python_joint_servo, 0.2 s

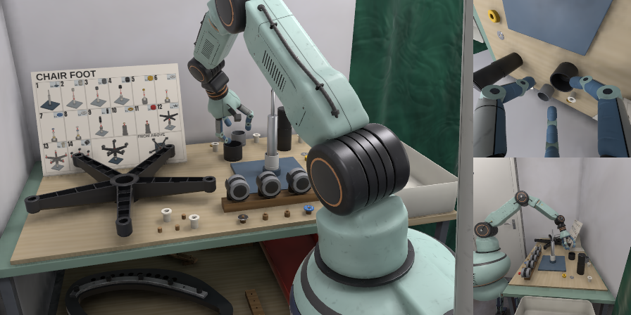R joints 78 43 82 -25 40 -42, 4 -660 117, -37 -34 -87, 90 -35 -25, 64, tips 0 -40 147, 35 20 146, -34 20 147. Torso joints 216. Base. Camera 294 576 581, -21 -89 -40, -97 24 -2
arm.servo_j([1.365, 0.754, 1.431, -0.435, 0.702, -0.727])
arm.gripper.move(0.064)
arm.move_thumb(0.000, -0.040, 0.147)
arm.move_index(0.035, 0.020, 0.146)
arm.move_middle(-0.034, 0.020, 0.147)
torso.move(0.216)
base.move(0.000, 0.000, 0.000)

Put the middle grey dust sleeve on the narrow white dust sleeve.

arm.servo_j([1.392, 0.886, 1.185, -0.371, 0.789, -0.832])
arm.move_index(0.035, 0.021, 0.146)
arm.move_middle(-0.035, 0.020, 0.147)
